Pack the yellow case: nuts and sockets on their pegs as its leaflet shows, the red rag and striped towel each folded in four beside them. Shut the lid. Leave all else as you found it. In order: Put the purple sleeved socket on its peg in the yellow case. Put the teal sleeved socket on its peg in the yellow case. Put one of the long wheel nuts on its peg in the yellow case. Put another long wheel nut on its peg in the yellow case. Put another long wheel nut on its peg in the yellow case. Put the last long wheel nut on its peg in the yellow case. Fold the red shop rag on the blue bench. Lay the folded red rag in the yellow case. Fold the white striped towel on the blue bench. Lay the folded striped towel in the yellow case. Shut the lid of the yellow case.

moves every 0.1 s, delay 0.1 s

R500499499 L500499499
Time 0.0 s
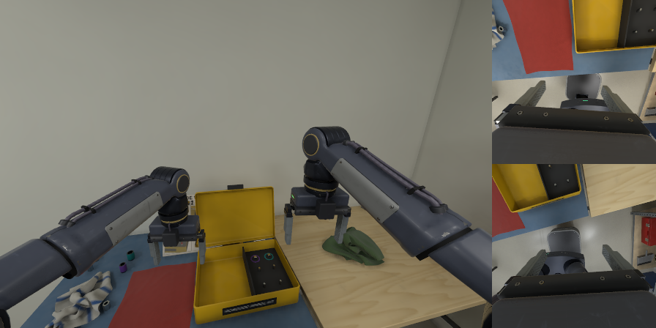C516 R536574340500600500600500502110e562549274 L451598350500600500600500502110e425550277 E498516

R500497499 L500497499
R500493499e500493500 L500493499e500493501
R500487498e500485500 L500486499e500486500
R500480498e500480500 L500480499e500480500
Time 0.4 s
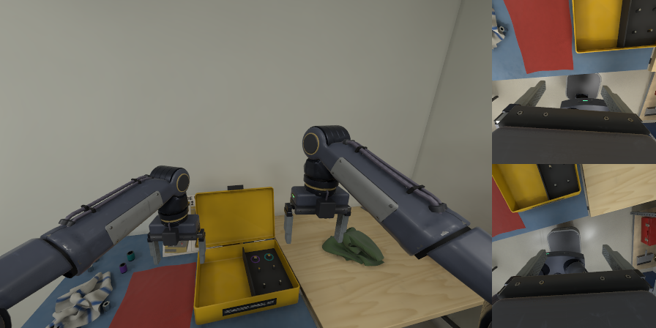C516 R536574340500600500600500502110e562549274 L451598350500600500600500502110e425550277 E498516

R500474499e499479502 L500475499e501479501
R500472499e494478501 L500472499e501479501
R500475499e496478500 L500475499e500479501
R500479498e501479501 L500479498e500479500
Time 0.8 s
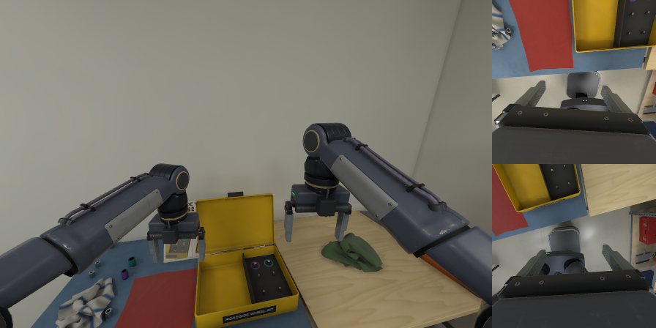C516 R536572340500600500600500502110e560550274 L451596350500600500600500502110e425551277 E498516

R500479499e502480502 L500479499e500479500
R500478499e498479500 L501478499e500479501
R500477499e499478500 L500478499e500479501
R500478499e500479500 L500478499e500479500
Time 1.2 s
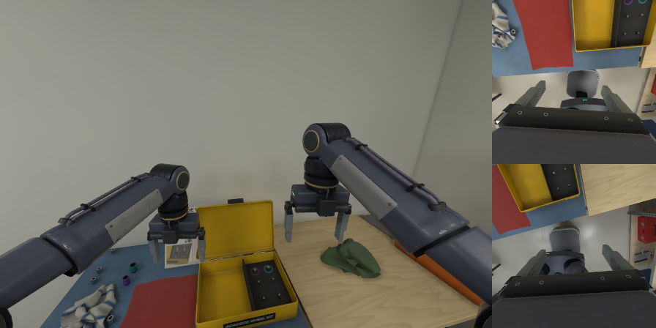C516 R536573340500600500600500502110e560550274 L451597350500600500600500502110e425552277 E498516

R501479499e501479501 L500478499e501478500
R500478499e500479501 L500478498e501478500
R500478498e499479500 L500478498e500479500
R499479498e502479501 L500479499e500479501
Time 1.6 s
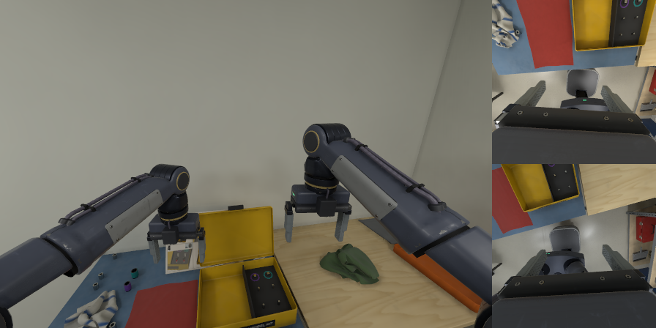C516 R536573340500600500600500502110e561550274 L451597350500600500600500502110e425551277 E498516

R500485499e505480500 L500485499e499479500
R501492499e503487499 L500493499e499487500
hold
hold
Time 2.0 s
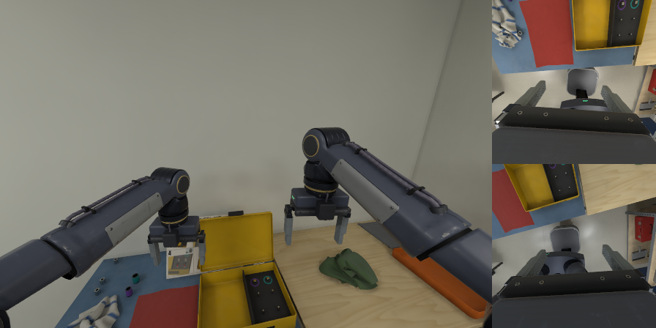C516 R536575340500600500600500502110e562549274 L451599350500600500600500502110e425550277 E498516

hold
hold
B501500500
B507502502
B517505505
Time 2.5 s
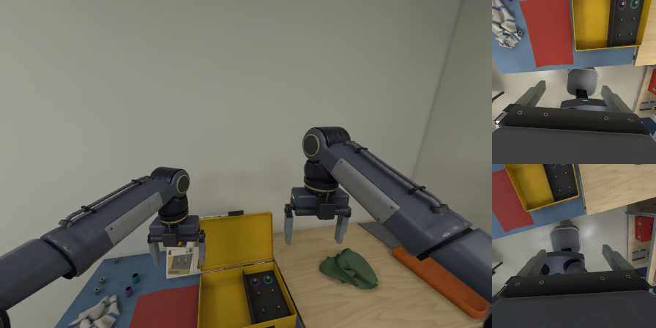C516 R536574340500600500600500502110e561549275 L451598350500600500600500502110e424550278 E498516

R498500502 B528509509
B539512512
B548515515
B554517517
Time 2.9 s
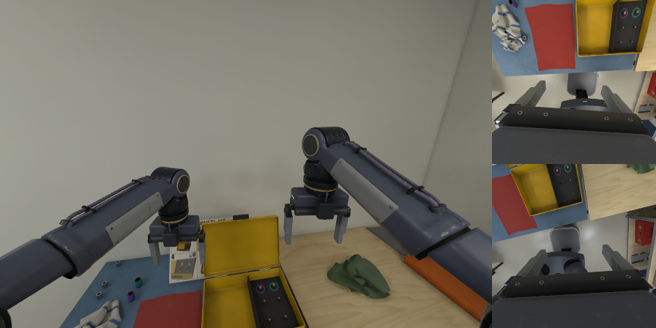C516 R536574341500600500600500502110e561549275 L451598350500600500600500502110e424550278 E498516

B559519518
B561519519
B563520520
B561519519
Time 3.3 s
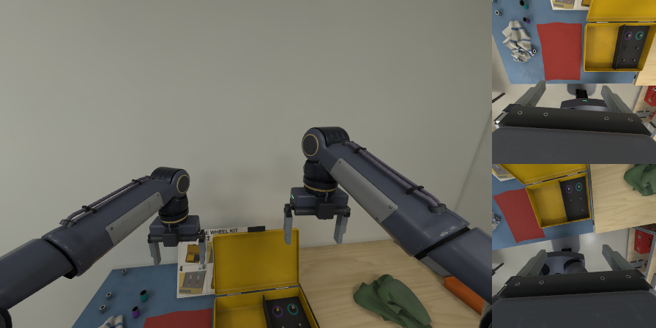C516 R536574341500600500600500502110e560549278 L451599350500600500600500502110e423550280 E498516

B557518517
B550516515
B541513513
B532510511
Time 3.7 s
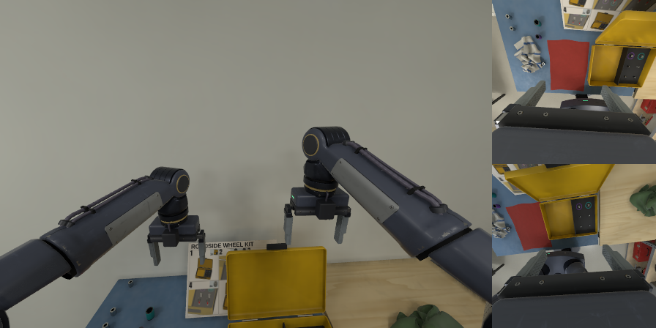C516 R536575340500600500600500502110e562549273 L451599349500600499600500502110e425550276 E498516

B522507507
B511503503
hold
hold
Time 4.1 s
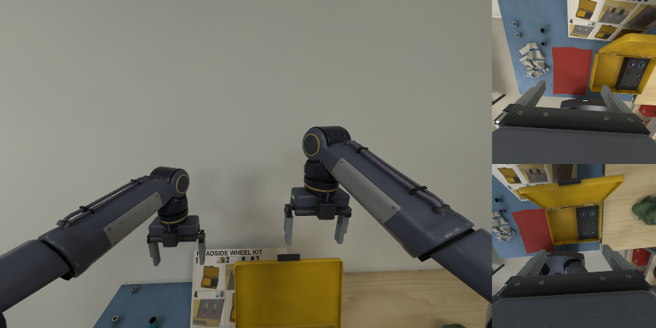C516 R536574340500600500600500502110e562549273 L451599349500600500600500502110e425550275 E498516

hold
hold
hold
L500499499
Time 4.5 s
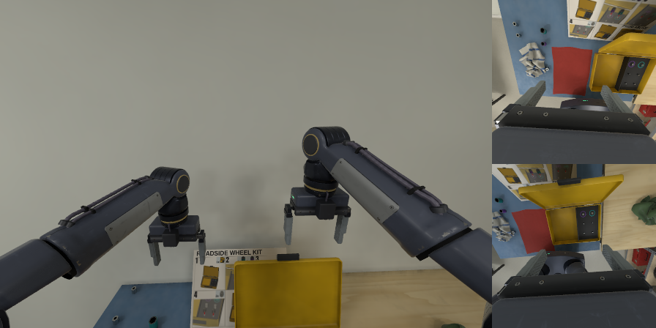C516 R536575340500600500600500502110e562549274 L451599350500600500600500502110e425550277 E498516

hold
hold
hold
hold
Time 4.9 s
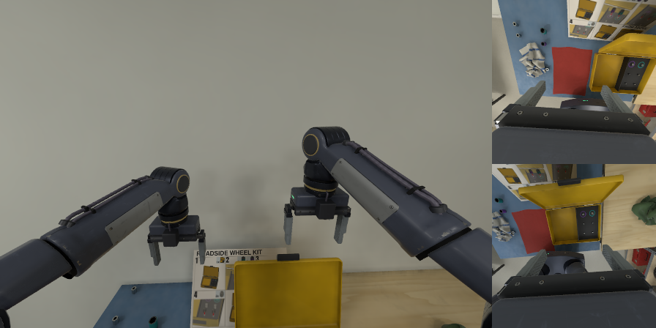C516 R536574340500600500600500502110e562549274 L451598350500600500600500502110e425550277 E498516

E506513
E517540
E533574
E546606
E556627
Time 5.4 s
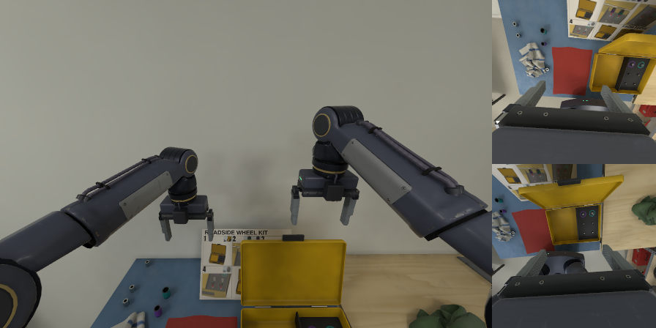C523 R542572338500600500600500496110e564546270 L458596352500600500600500496110e428548281 E501524

E558632
E553621
E542596
E527560
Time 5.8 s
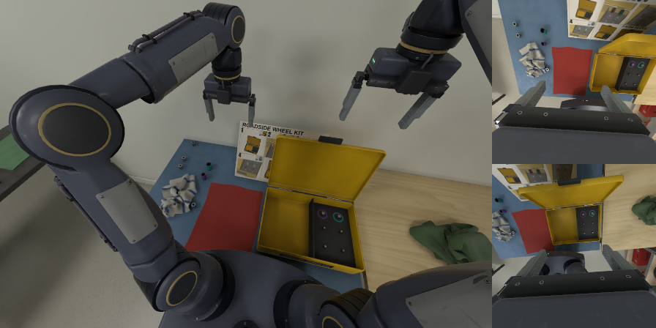C558 R568561326500600500595500470110e572535255 L491585362500600500595500470110e443537301 E517558

hold
hold
hold
hold
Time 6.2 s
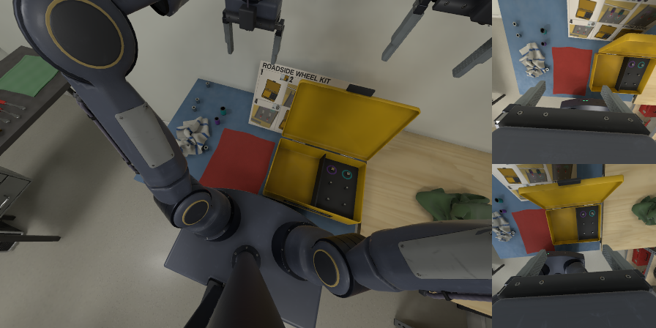C566 R574559323500600500593500464110e573533252 L500583364500600500593500464110e448535306 E520567

hold
hold
R509513488500500500460 L492515506499499500460
R519528477500500500460 L485533514498498500460
R526538469500500500460 L480545519498497501460
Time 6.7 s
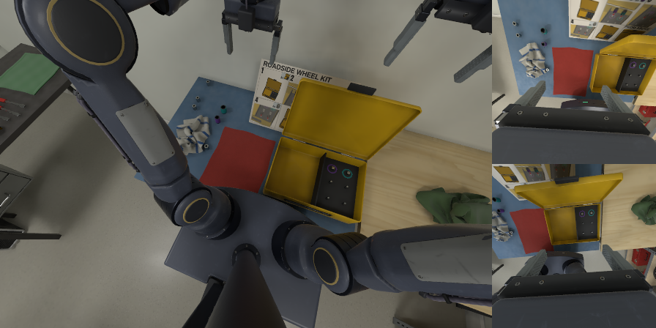C567 R579565319500600500593500464102e575533245 L497590367500600498594500465110e447535308 E521567

R528541467500500500460 L478549522498497501500
R530544465500500500460 L476553524498497501500
R530544465500500500473 L476552524498497500460
R530545464 L475554524498497501473
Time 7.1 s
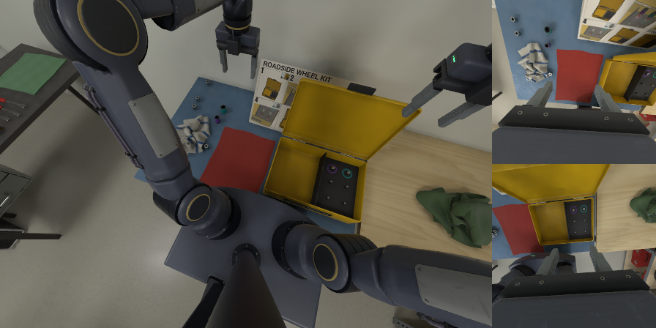C567 R589581306500600500593500464053e576533232 L489609376498600495595500469076e447537313 E521567

R529544465 L476552524498497501500
R530545464 L476553524498497501500
R531545464500499499500 L475553524498497500500
R530543465 L476552524498497500500
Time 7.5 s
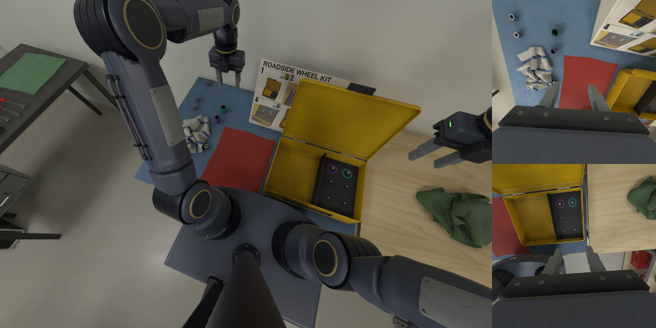C567 R604604289500600500593500464046e574535218 L477635388498599490596500474056e449547328 E521567

R530544464 L476553525498497501500
R530544465 L477552524498497501500
R530544465500500500500 L476552523498497501500
R529544465 L477551523498497500500
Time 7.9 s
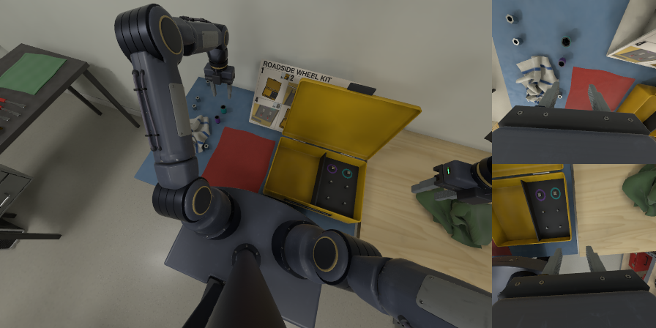C567 R616621276500600500594500465046e572535217 L468656398497599486597500478056e450557339 E521567

R530544465 L478548522498497500500
R530543466 L482540519499498501500
R528541467 L486529514500498501500
R524535472 L492515507
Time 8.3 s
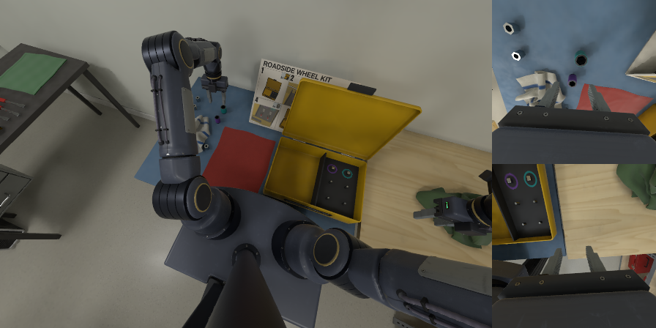C567 R628640261499600500594501465046e575533226 L460675407497598483598500481056e450574350 E521567

R518525479 L498504501
R510513488 L500499499500500500500
hold
hold
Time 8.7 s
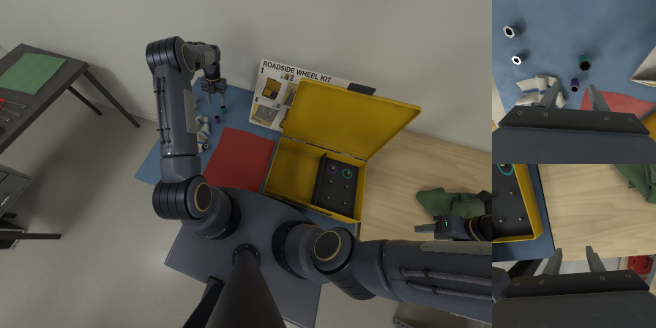C567 R634650254500600500594500465046e582535237 L458678408497598483598500482056e449578352 E521567

hold
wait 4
R499499499 L499499499
hold
hold
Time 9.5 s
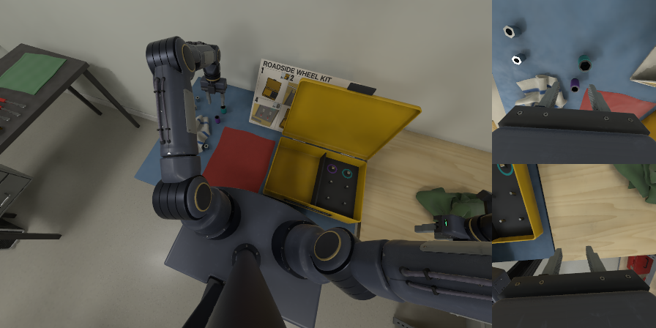C567 R634649254500600500594500465046e582535237 L459678408497598483598500482056e449578352 E521567

L500499499
hold
L499504491504502499500
L498513478510505498500
L498520471513506497500
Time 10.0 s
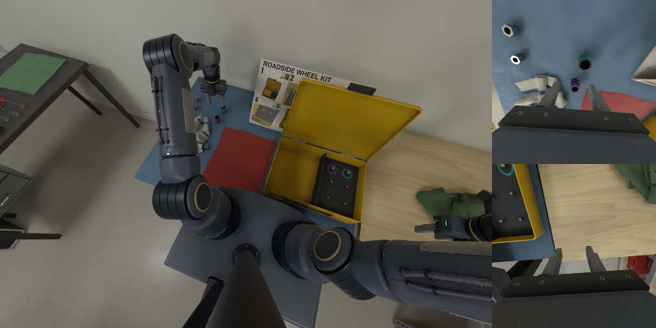C567 R634649254500600500594500465046e582535237 L458679406497599487598500480056e449577351 E521567

L499525475511505497500
L499529485506503498500
L500530494502502500500
L500525498
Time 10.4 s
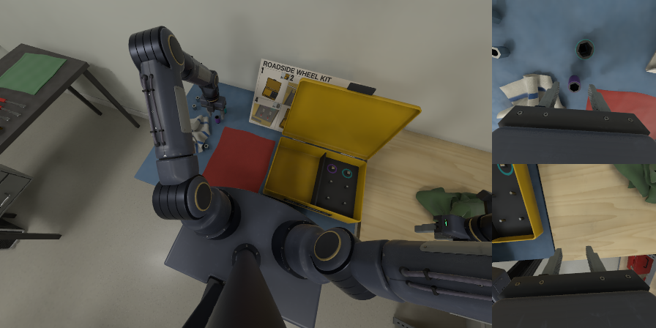C567 R634649254500600500594500465046e582535237 L458691397500600500597500474056e445571348 E521567

L500512499
hold
hold
hold
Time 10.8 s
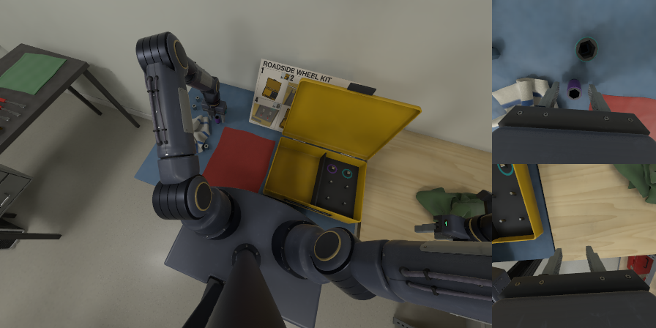C567 R634649254500600500594500465046e582535237 L458696397500600500596500473056e446575350 E521567

L500500499500500500460
L500500499500500500460
L500500499500500499460
L499499500500500499460
L499499500501500500462
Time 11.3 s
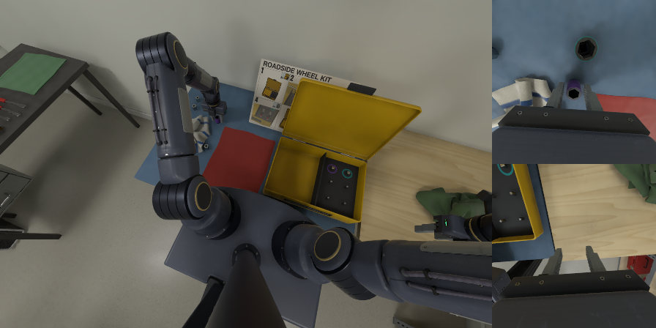C567 R634649254500600500594500465046e582535237 L458696397500600500596499473031e446575350 E521567

hold
hold
hold
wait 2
L500490499
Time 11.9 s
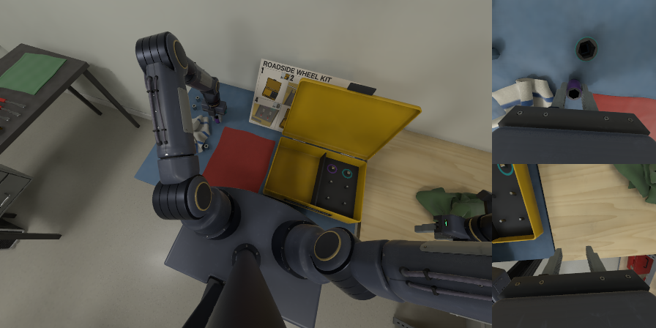C567 R634649254500600500594500465046e582535237 L458696397500600500596500473026e446575350 E521567

L499473499
L501456497
L505444495
L515446487
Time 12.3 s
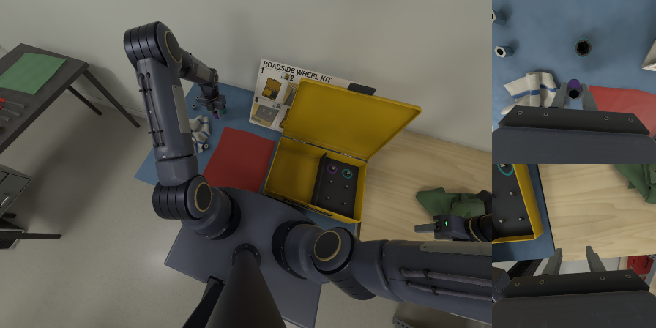C567 R634649254500600500594500465046e582535237 L458683396500600501596500473026e445568346 E521567

L529460476499500500500
L540477466
L546490462
L548497460
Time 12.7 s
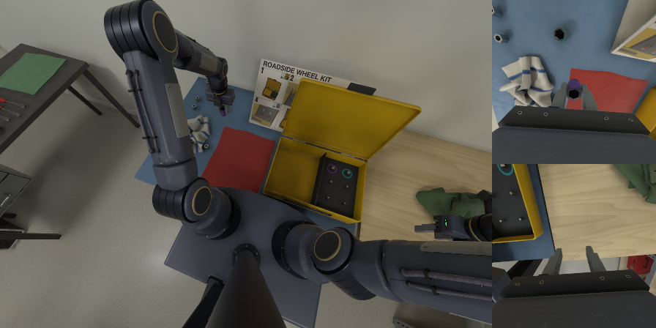C567 R634649254500600500594500465046e582535237 L472668385500600500596500473026e449554336 E521567

L549499460e522490490
L548500460
L549500460500501499500
L550499461
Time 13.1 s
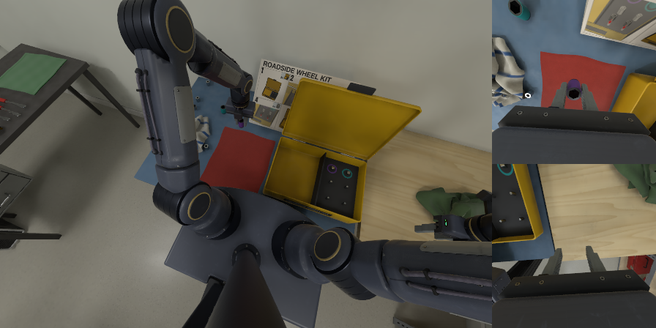C567 R634649254500600500594500465046e582535237 L493668368500600500596500473026e459549331 E521567

L552499462
L552500465
L553500468
L554500471500501500500
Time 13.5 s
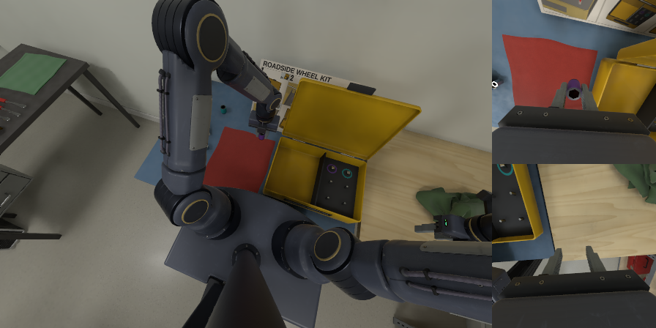C567 R634649254500600500594500465046e582535238 L515668353500600501596500472026e473547326 E521567

L557500472
L557500475
L557500478
L559501480
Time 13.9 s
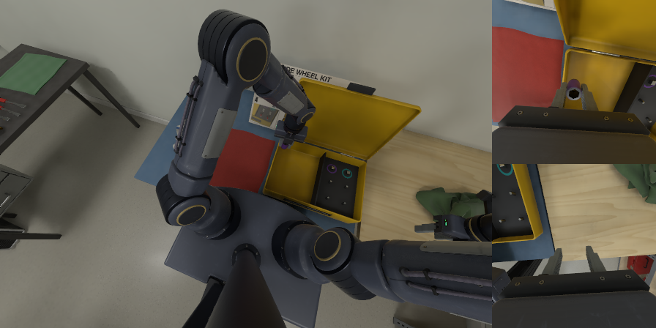C567 R634649254500600500594500465046e582535238 L540668341500600501596501472026e490550320 E521567

L560501481500501499500
L560501482
L560501483
L559501484
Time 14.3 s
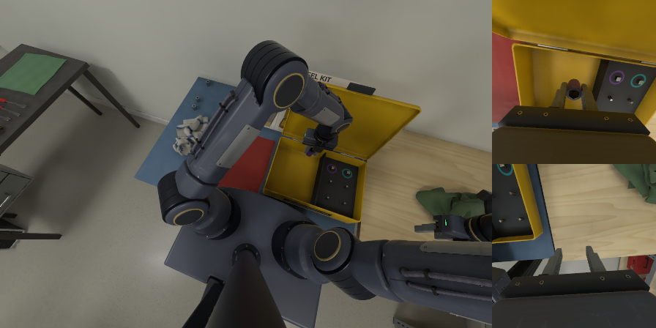C567 R634649254500600500594500465046e581535237 L566669333500600500596501471026e506559315 E521567

L556501484
L552500485
L541500488
L526500492
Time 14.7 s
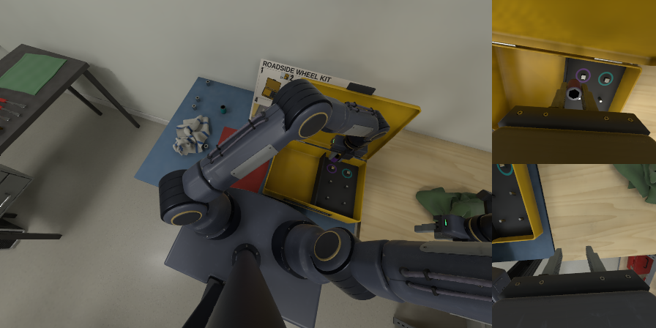C567 R634649254500600500594500465046e581535237 L589670327499600500596501471026e521573309 E521567

L511499496
hold
hold
hold
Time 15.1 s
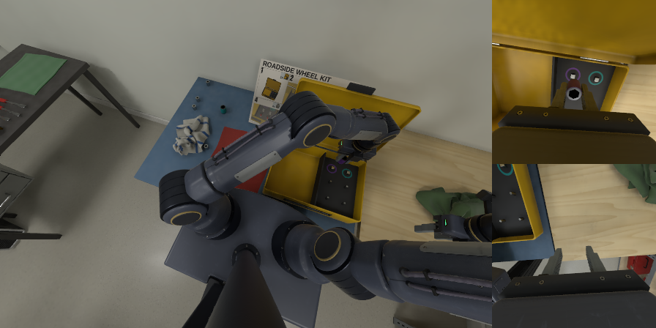C567 R634649254500600500594500465046e581535237 L594670325500600501596500471026e525578307 E521567

L499499500
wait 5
L498499500
hold
hold
hold
L497515498
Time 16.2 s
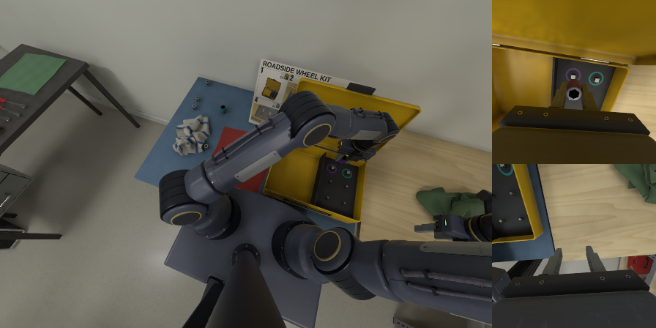C567 R634649254500600500594500465046e581535237 L594670326500600501596500471026e525578307 E521567

L496530496499500500500
L496532497
L498524498
L499513499
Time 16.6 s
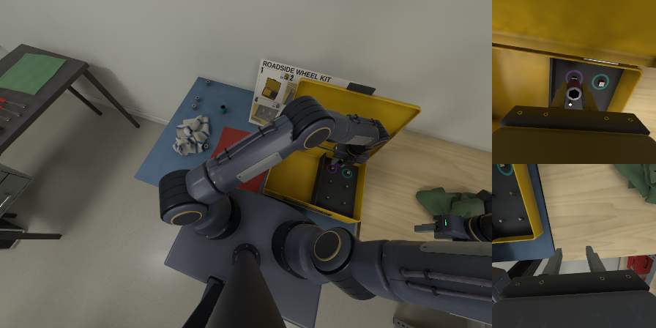C567 R634649254500600500594500465046e581535237 L593680325500600499596500471026e527583308 E521567

L499504499
hold
hold
hold
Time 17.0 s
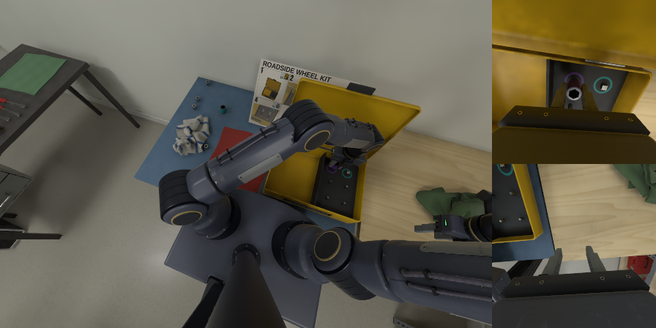C567 R634649254500600500594500465046e581535237 L593684325500600500596500471026e527585308 E521567

L498500499
hold
L499502500
L499503500
L499505499
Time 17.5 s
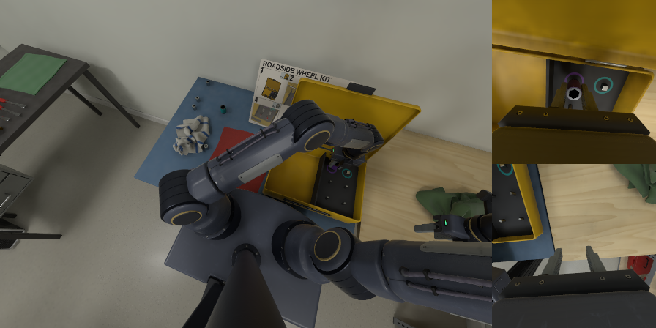C567 R634649254500600500594500465046e581535237 L593684325500600500596500471026e528585308 E521567

L498505499
L498504500
L498504500
L498504500
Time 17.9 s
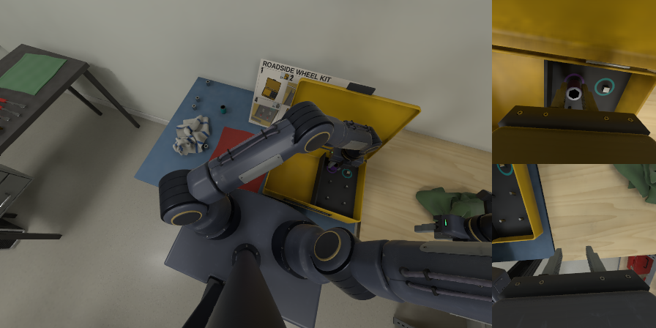C567 R634649254500600500594500465046e581535237 L593687324500600500596499471026e528587309 E521567

L498504500
hold
L499499500
hold
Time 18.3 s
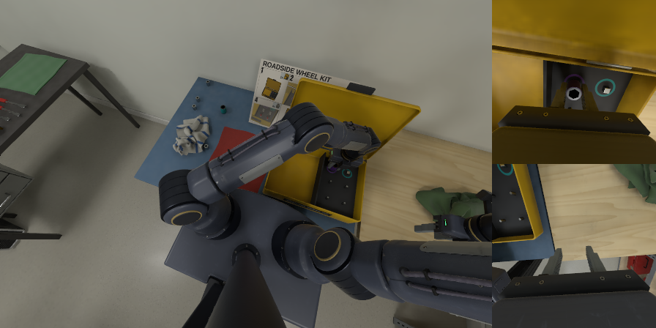C567 R634650254500600500594500465046e581535238 L593688325500600500596500471026e528587309 E521567

hold
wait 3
L498498500500500500529
L498496500
L498492500
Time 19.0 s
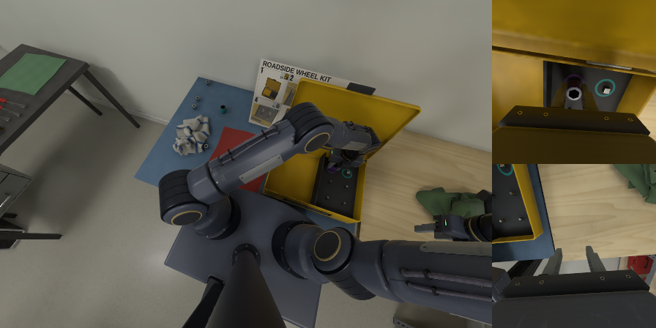C567 R634649254500600500594500465046e581535237 L593687325500600499596500471027e528587308 E521567

L498487499
L499474499
L495463501
L477464508500501501500
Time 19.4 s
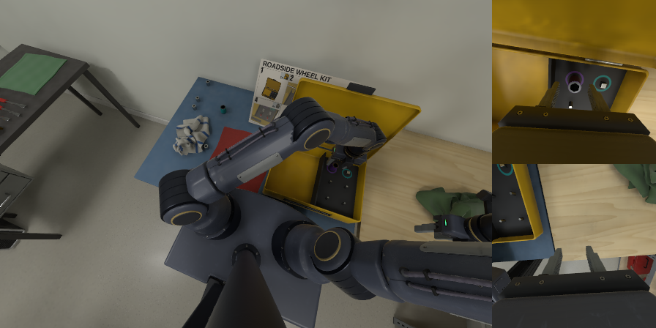C567 R634649254500600500594500465046e581535237 L592677325500600500596500471055e525580308 E521567

L457473515500502502500
L444486521499502503500
L439496524499502503500
L437501524499503503500
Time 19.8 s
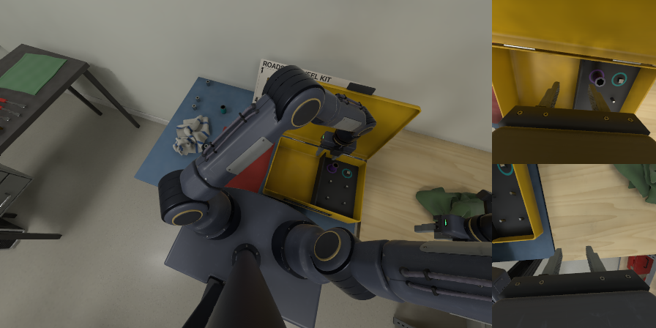C567 R634649254500600500594500465046e581535238 L575670332497600499595502469055e516568312 E521567

L438502523499503503500
L438502523499503503500
L436502524500503503500
L437501523500502503500
